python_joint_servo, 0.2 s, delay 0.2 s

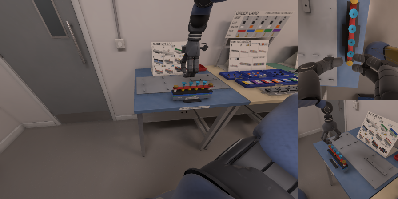R joints 1 134 9 123 -68 40 -23, 521 -498 168, 1 0 -100, -93 38 -1, 23, tips 0 -24 160, 15 21 161, -15 21 161. Torso joints 458. Base. Camera 128 -47 427, 69 -36 -63, -47 -88 0
arm.servo_j([0.012, 2.340, 0.155, 2.151, -1.194, 0.696, -0.406])
arm.gripper.move(0.023)
arm.move_thumb(0.000, -0.024, 0.160)
arm.move_index(0.015, 0.021, 0.161)
arm.move_middle(-0.015, 0.021, 0.161)
torso.move(0.458)
base.move(0.000, 0.000, 0.000)

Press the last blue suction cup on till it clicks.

arm.servo_j([0.001, 2.401, 0.172, 2.052, -1.229, 0.779, -0.486])
arm.gripper.move(0.045)
arm.move_thumb(0.000, -0.034, 0.159)
arm.move_index(0.015, 0.033, 0.161)
arm.move_middle(-0.015, 0.033, 0.161)
